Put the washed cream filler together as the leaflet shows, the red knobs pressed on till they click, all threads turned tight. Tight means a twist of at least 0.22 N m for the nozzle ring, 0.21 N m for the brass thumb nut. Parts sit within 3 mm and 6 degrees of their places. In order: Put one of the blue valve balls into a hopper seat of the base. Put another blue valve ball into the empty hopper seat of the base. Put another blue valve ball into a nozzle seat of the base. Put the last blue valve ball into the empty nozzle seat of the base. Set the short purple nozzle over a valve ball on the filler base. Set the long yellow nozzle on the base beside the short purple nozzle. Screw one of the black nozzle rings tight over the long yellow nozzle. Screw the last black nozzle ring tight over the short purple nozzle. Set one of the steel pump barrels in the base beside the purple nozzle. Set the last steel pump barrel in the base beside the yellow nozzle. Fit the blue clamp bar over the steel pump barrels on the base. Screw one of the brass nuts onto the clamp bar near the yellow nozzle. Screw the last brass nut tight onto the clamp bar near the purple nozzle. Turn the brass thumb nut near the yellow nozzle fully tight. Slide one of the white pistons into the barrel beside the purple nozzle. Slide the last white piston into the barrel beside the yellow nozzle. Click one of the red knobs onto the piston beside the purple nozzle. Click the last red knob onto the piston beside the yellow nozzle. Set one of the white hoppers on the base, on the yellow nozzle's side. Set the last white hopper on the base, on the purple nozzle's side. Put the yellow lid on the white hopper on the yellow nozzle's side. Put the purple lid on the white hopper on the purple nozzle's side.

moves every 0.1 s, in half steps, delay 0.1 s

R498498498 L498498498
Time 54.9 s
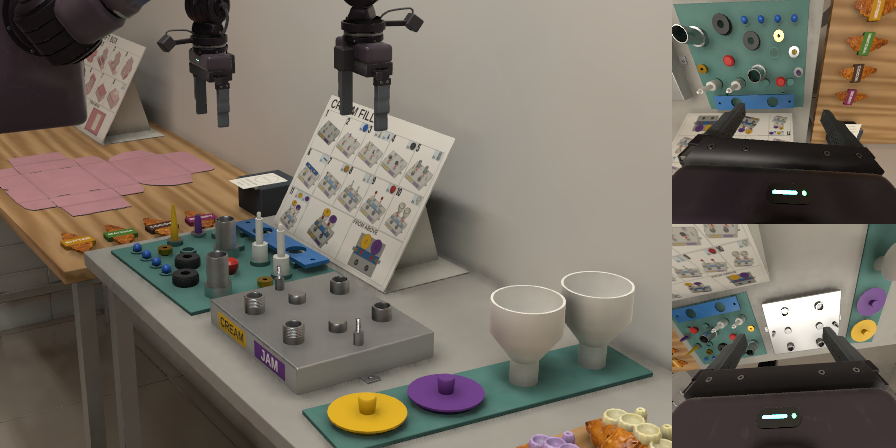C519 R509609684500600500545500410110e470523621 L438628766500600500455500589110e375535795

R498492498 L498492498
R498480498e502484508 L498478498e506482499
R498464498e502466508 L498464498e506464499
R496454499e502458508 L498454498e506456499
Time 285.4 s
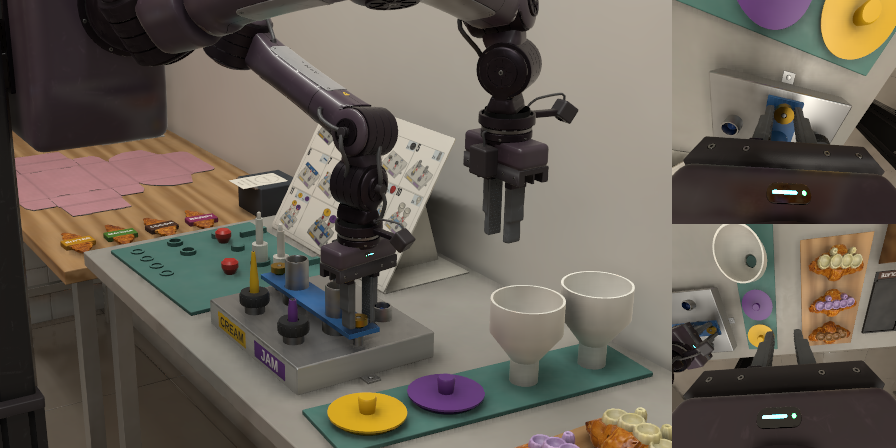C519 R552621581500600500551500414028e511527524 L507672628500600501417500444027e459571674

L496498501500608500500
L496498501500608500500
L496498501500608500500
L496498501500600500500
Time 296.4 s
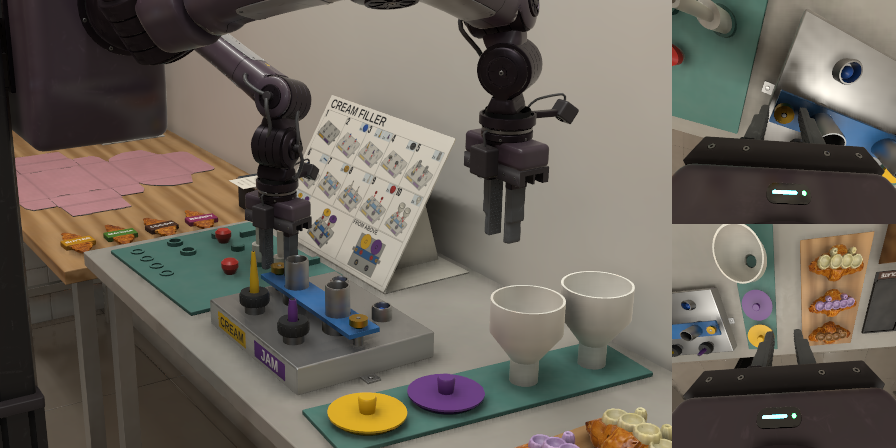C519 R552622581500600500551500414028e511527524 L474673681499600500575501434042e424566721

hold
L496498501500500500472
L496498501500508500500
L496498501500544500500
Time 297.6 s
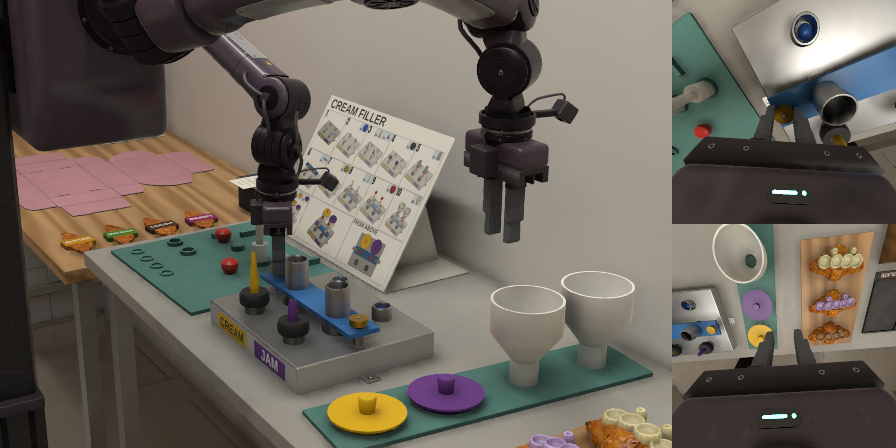C519 R552621581500600500551500414028e511527524 L474673682500600500506500400026e427561721

L496498501500542500500
L496498501500530500500
hold
hold
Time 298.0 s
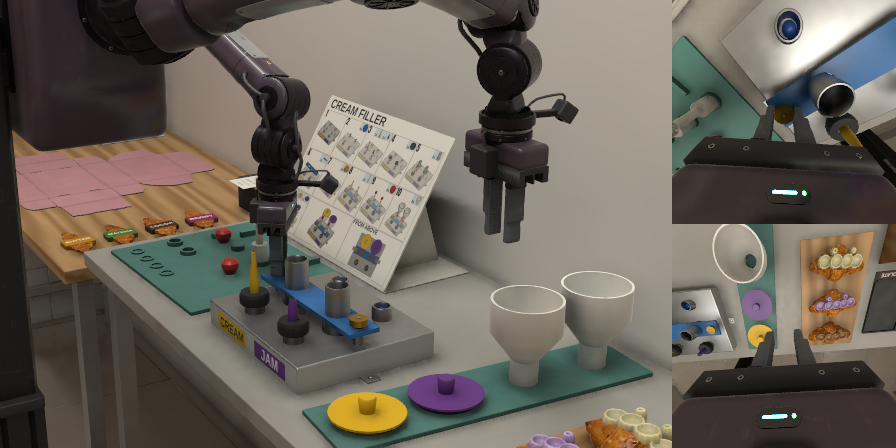C519 R552621581500600500551500414028e511527524 L474673682500600500486500401026e428560721

L496498499500502500511
hold
hold
hold
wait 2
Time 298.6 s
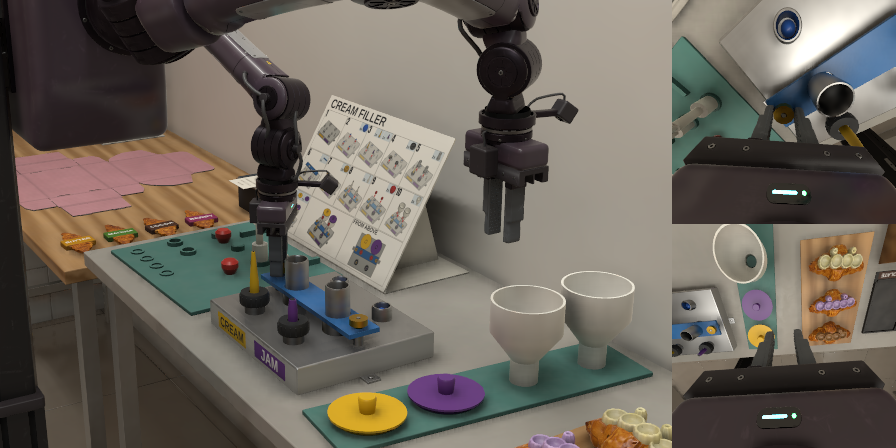C519 R552621581500600500551500414028e511527524 L474673681500600500486500401037e428560721

L498496502
L499484504
L498468509500500500497
L497452527
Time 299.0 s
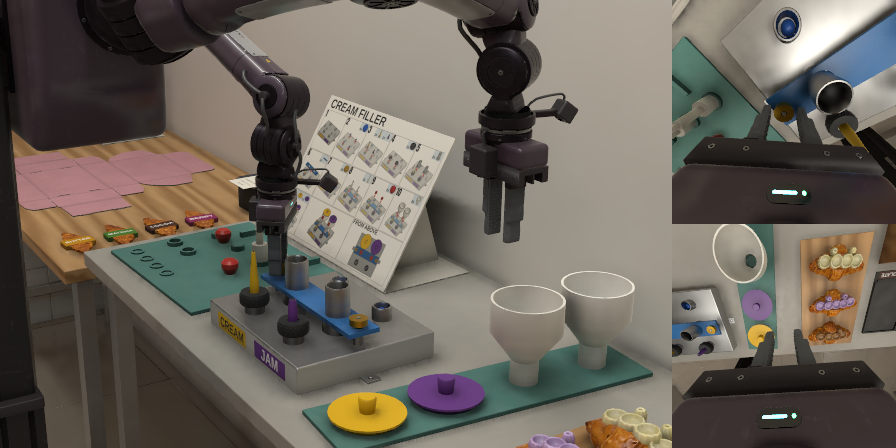C519 R552621581500600500551500414028e511527524 L474672682499600500485500401037e427559721

L496444548
L494450571
L494458587
L493468595
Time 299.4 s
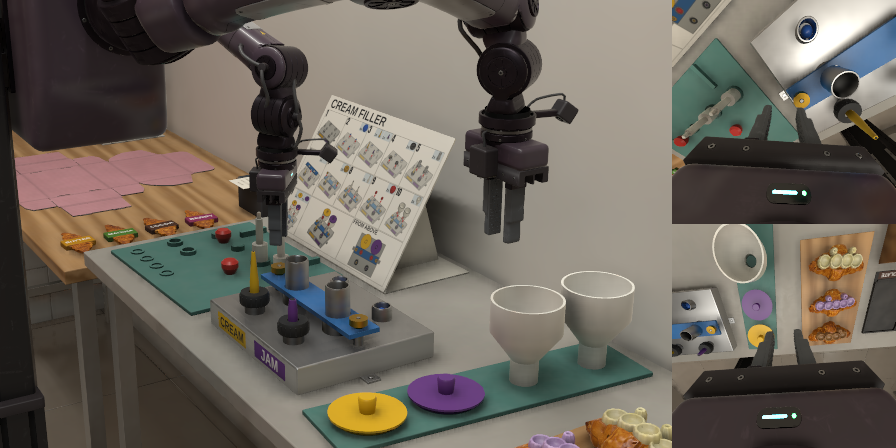C519 R552621581500600500551500414028e511527524 L474660692500600500485500401034e420552726

L493478595
L494492587
L494506571
L497518544e504504499
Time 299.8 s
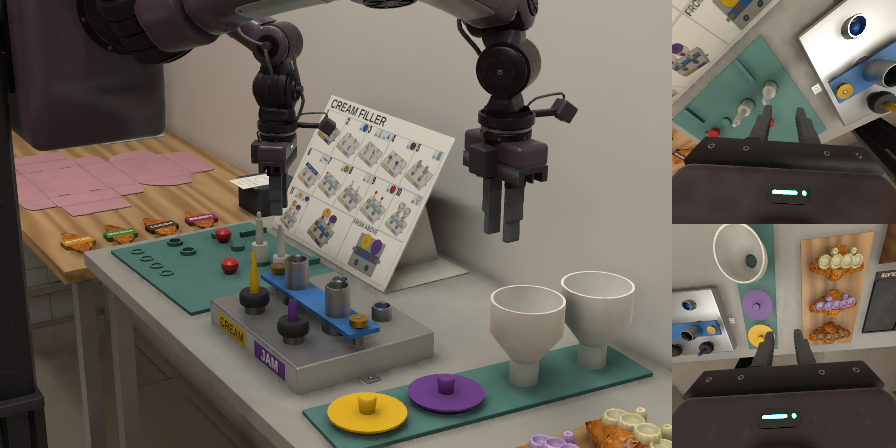C519 R552621582500600500551500414028e511527524 L473656712499600500485500401034e411548729

L496522519e514508497
L497514505e507502496
Le510504498
hold
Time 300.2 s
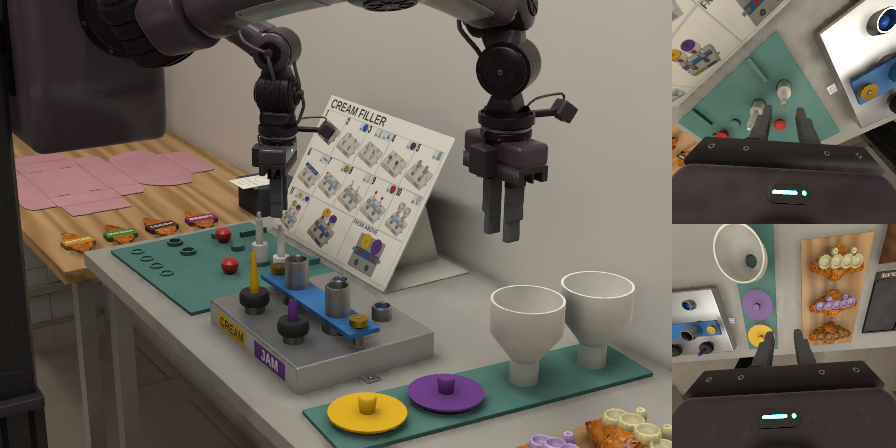C519 R552621582500600500551500414028e511527524 L473660719499600500485500401034e411549729

hold
hold
hold
L498500498
hold
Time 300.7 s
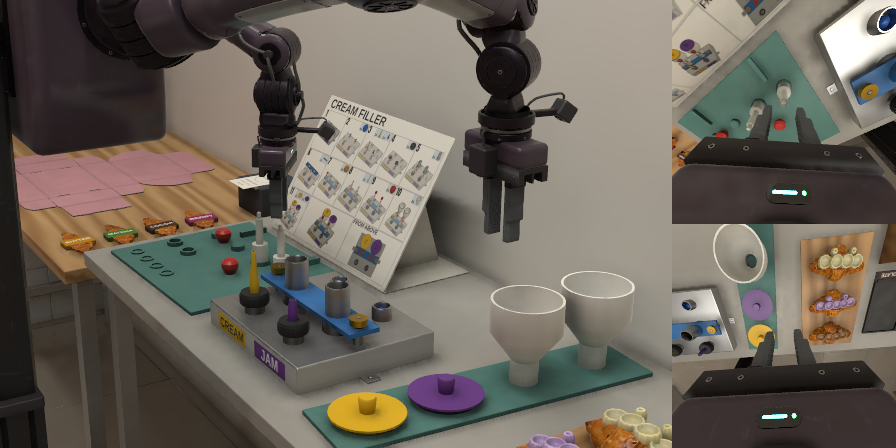C519 R552621581500600500551500414028e511528524 L473660719499600500485500401034e411549729

L497500496
hold
hold
hold
L498510500
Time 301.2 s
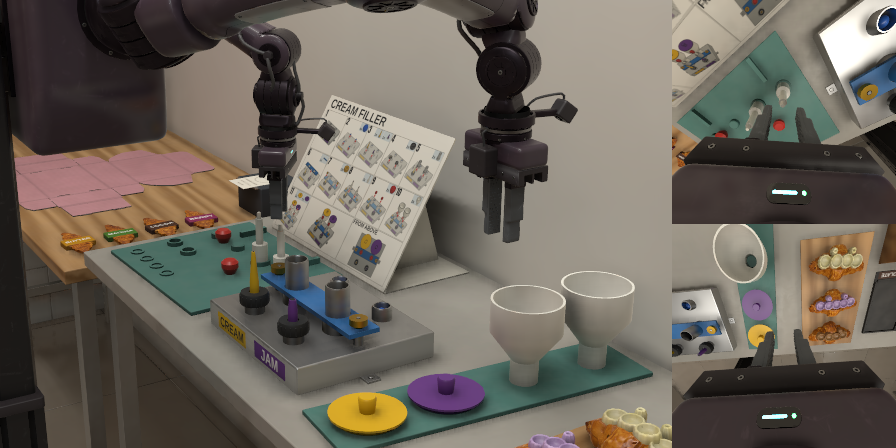C519 R552621581500600500551500414028e511528524 L473660718499600500485500401034e411549729

L500524502
L500538502
L498544502500500498500
L498540500
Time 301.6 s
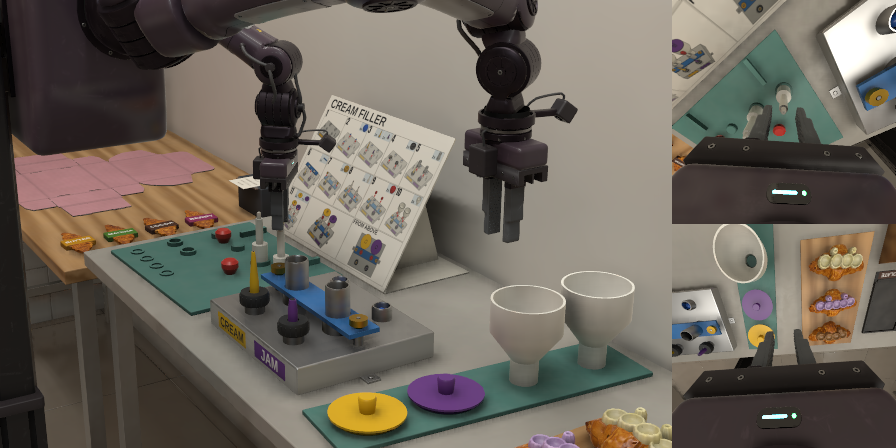C519 R552621581500600500551500414028e511528524 L473667718499600500485500401034e413552728

L498532500
L498524498
L498518498
L498510498
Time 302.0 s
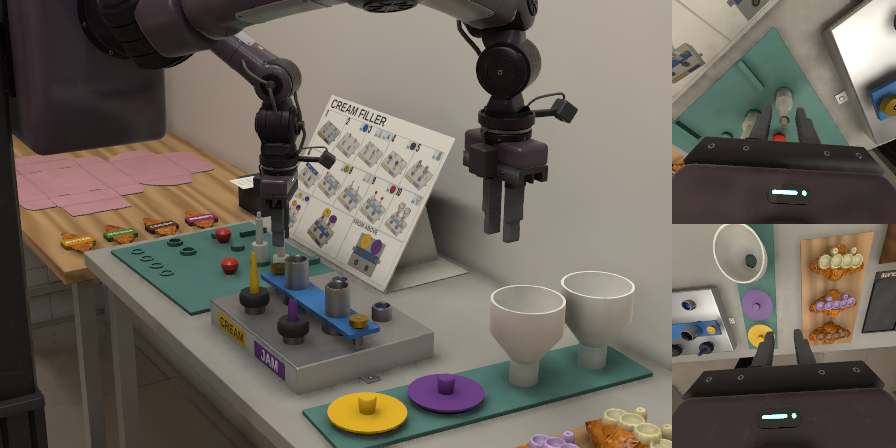C519 R552621581500600500551500414028e511528524 L473674719500600500485500401034e415556727

hold
hold
L498498500500500500466
hold
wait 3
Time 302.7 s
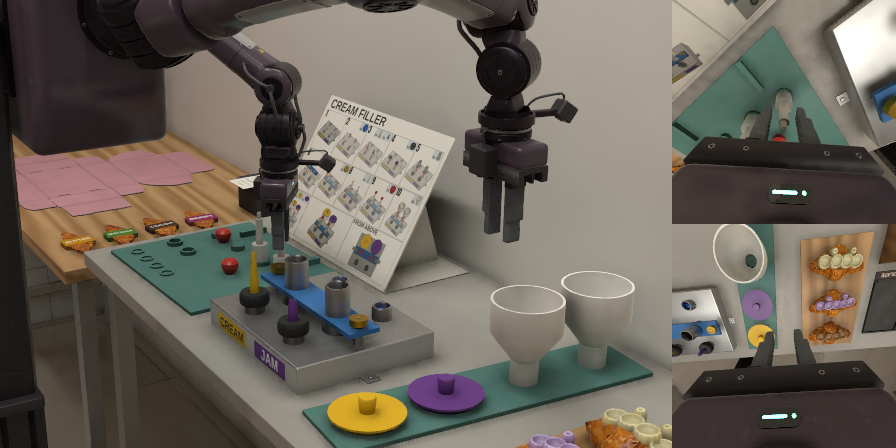C519 R552621581500600500551500414028e511528524 L473675719500600500485500401030e416557727

hold
L496496501
L496480501
L498462498
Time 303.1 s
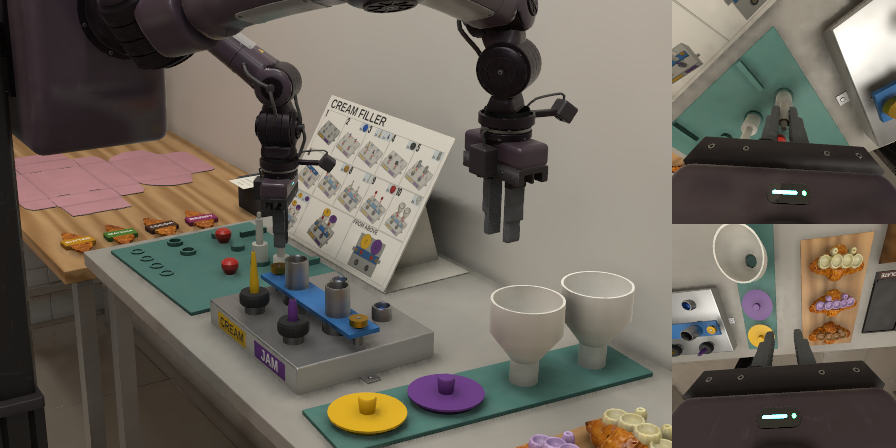C519 R552621581500600500551500414028e511528524 L473674719500600500485500401012e416557727

L498440498
L499422496
L506416478
L512416459e506460501
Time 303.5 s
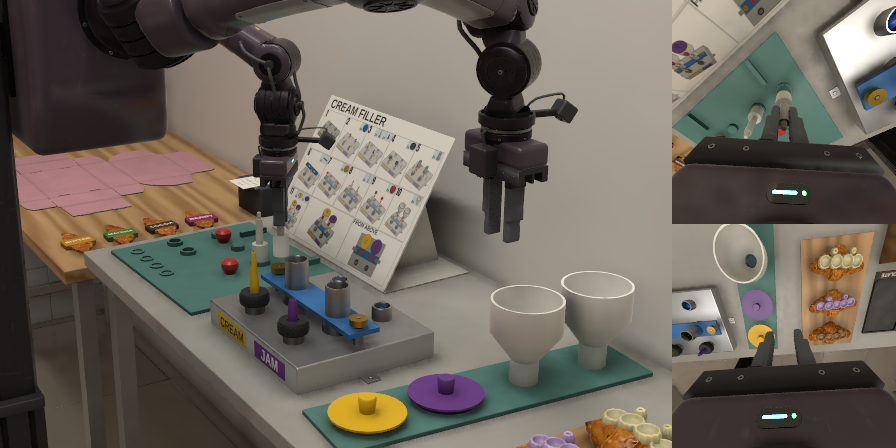C519 R552621581500600500551500414028e511528524 L473662718500600500485500401012e411551729

L519428437
L524446419
L528464410
L530474408
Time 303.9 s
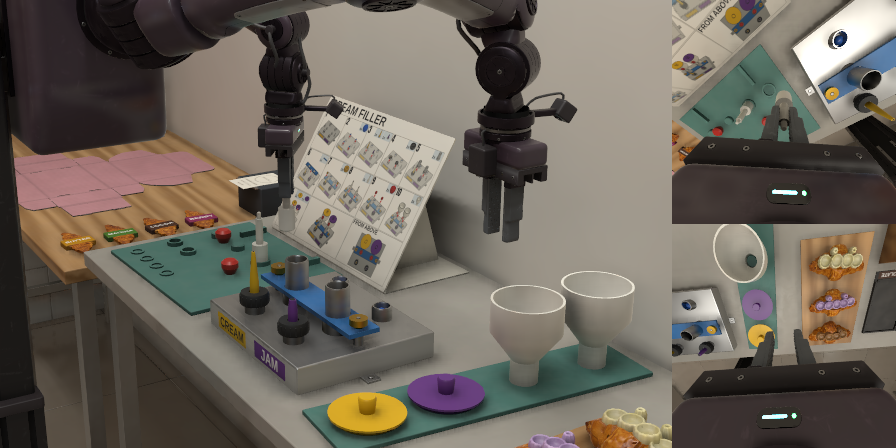C519 R552621581500600500551500414028e511528524 L477646705500600500485500401012e415544728

L529482404
L529488404
L529490404e568500461
L529488404e568498455
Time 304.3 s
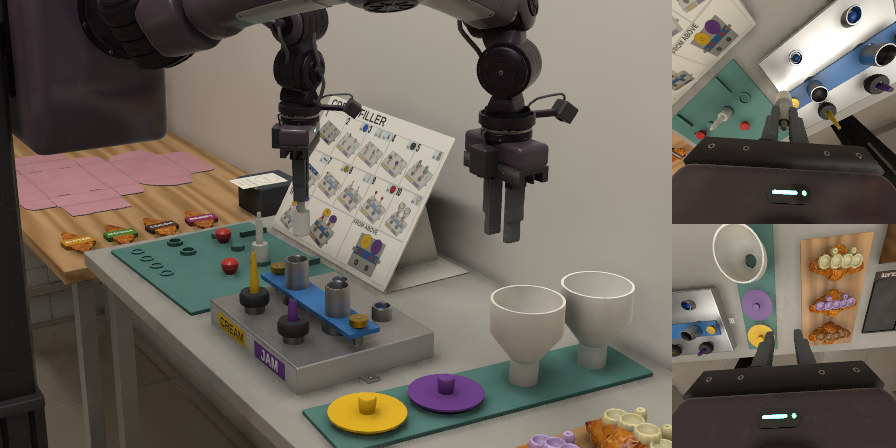C519 R552621581500600500551500414028e511528524 L485642684500600500485500401012e428544722

L529486404e569490447
L529488404e569482439
L529490406e566490433
L528490408e556498437
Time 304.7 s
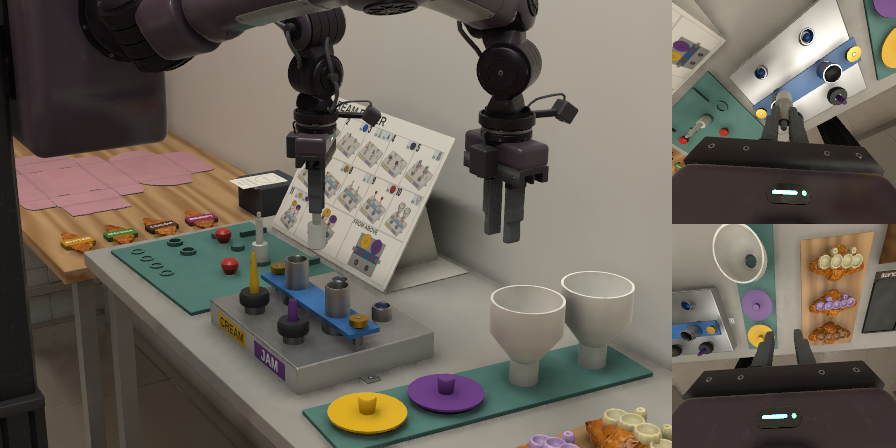C519 R552621581500600500551500414028e511528524 L492640663500600500485500401012e443542710

L523496415e550490434
L520502430e543490434
L513512454
L506518478
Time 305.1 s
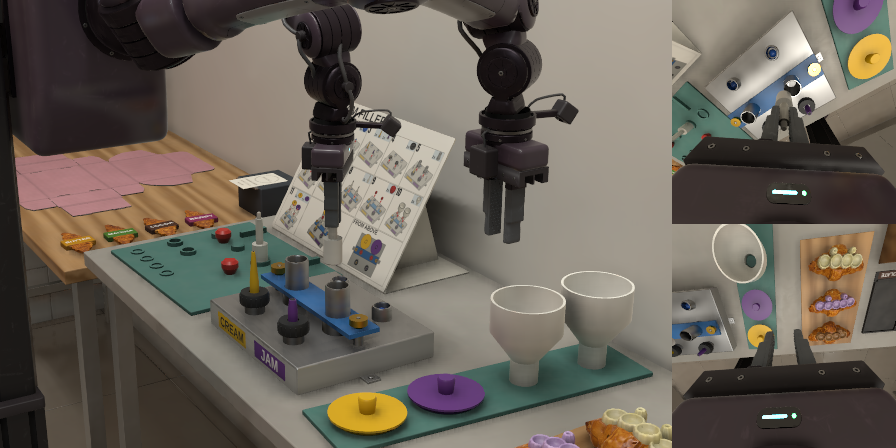C519 R552622581500600500551500414028e511528524 L498639644500600500485500401012e455540695

L499512494
hold
hold
hold
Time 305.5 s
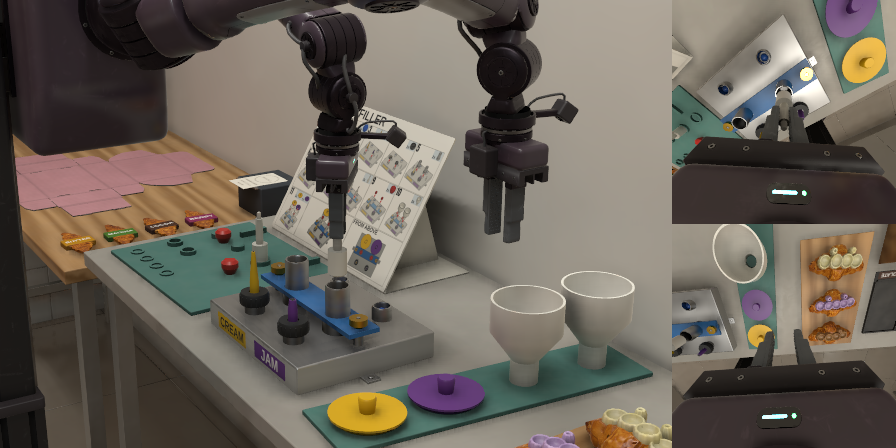C519 R552621581500600500551500414028e511528524 L499642641500600500485500401012e456542693

hold
hold
hold
hold
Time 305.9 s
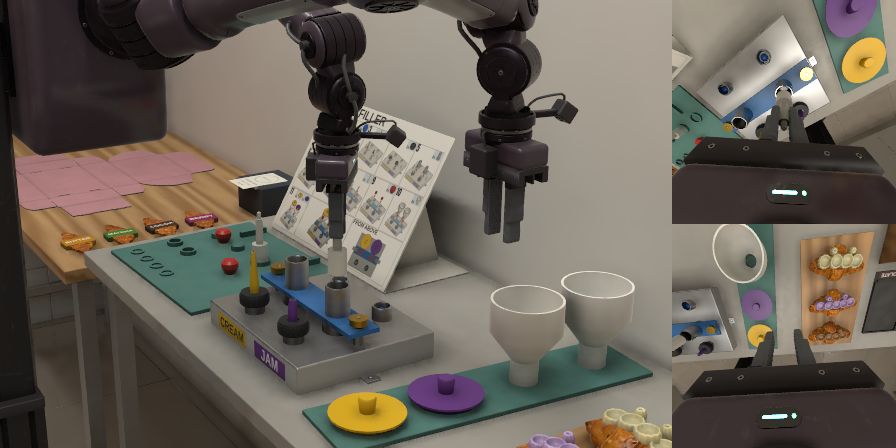C519 R552621581500600500551500414028e511528524 L499642641500600500485500401012e456542693

hold
L496508503
L498516500
L498518500
L496518501
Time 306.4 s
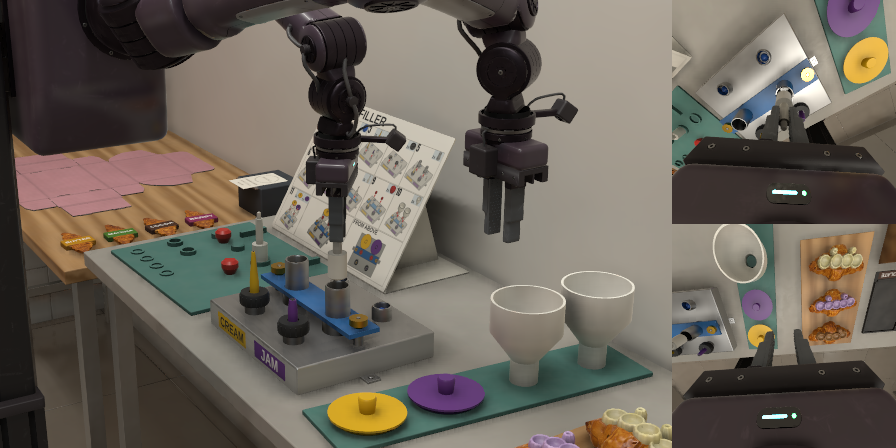C519 R552621581500600500551500414028e511528524 L499643641500600500485500401012e457543692

L496516501
L496514501
L496508501
hold
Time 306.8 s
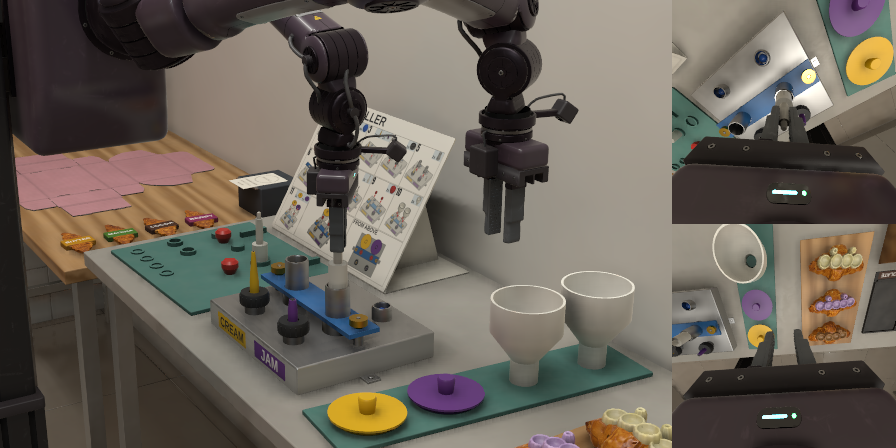C519 R552621581500600500551500414028e511528524 L499648641500600500485500401012e457545692

hold
L496512503
L496526503
L496536501
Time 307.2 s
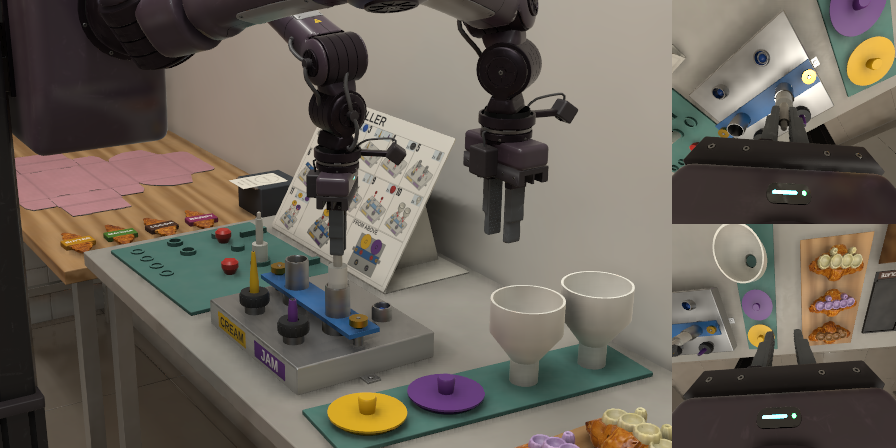C519 R552621581500600500551500414028e511528524 L499650641500600500485500401012e457546692

L498538500
L498534500
L496526501
L496520501
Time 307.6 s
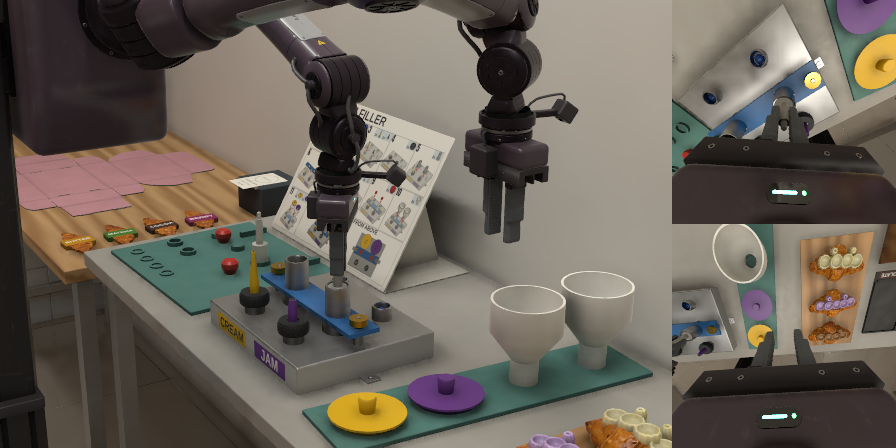C519 R552621581500600500551500414028e511528524 L499658641500600500485500401012e458551690

L496514501
L496506501
hold
hold
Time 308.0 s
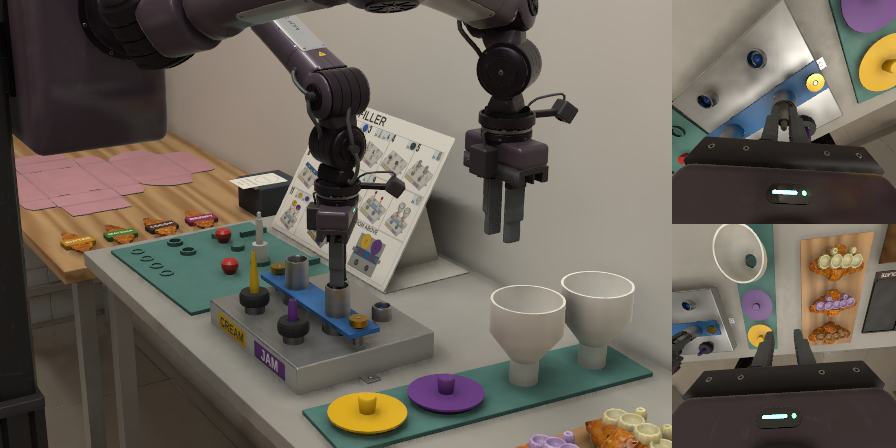C519 R552621581500600500551500414028e511528524 L499661641500600500485500401012e458553689

L498498500500500500515
hold
hold
hold
hold
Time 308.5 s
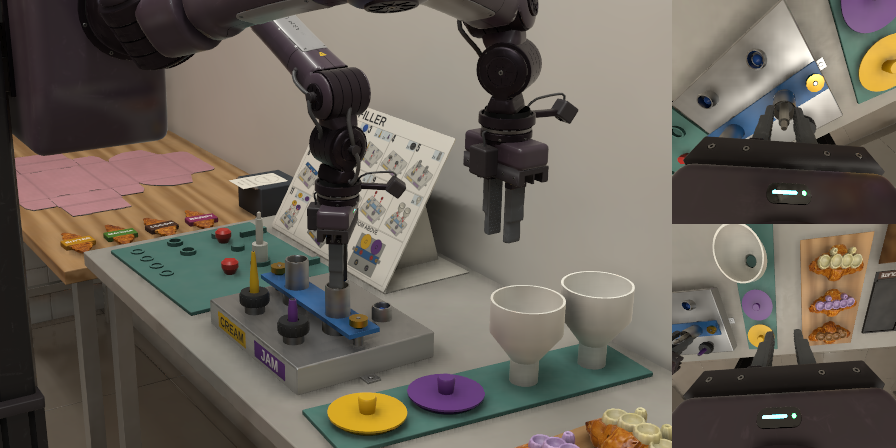C519 R552621581500600500551500414028e511528524 L499661641500600500485500401027e458553689

hold
L496490501
L496474501
L494454509
L490434520
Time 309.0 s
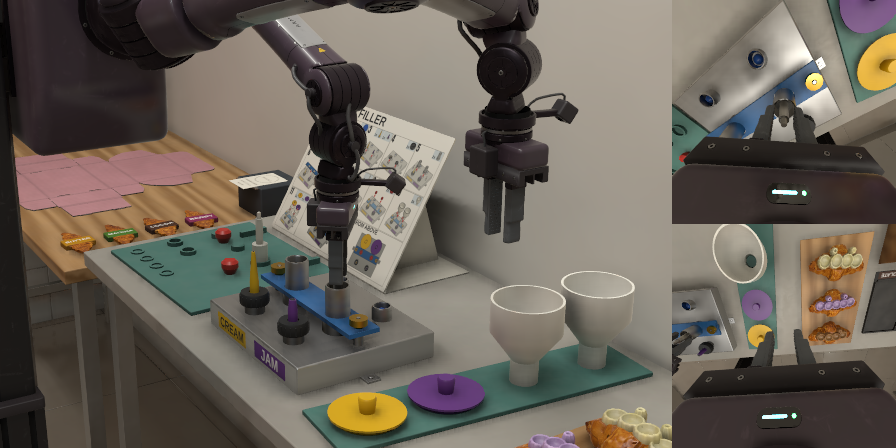C519 R552621581500600500551500414028e511528524 L499659641500600500485500401027e458552690

L482432541500500500506
L471446567e464456554
L463464585
L460482592
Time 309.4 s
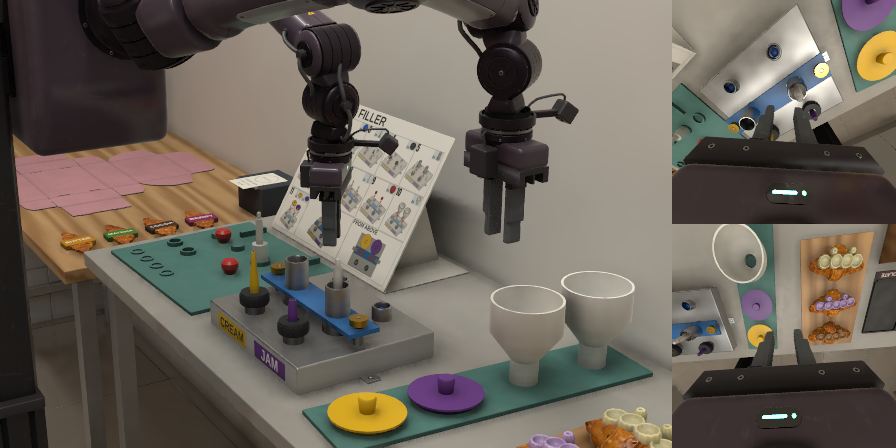C519 R552621581500600500551500414028e511528524 L496646650500600500485500401027e452543700

L458498594
L459506596
L460510594
L460510594
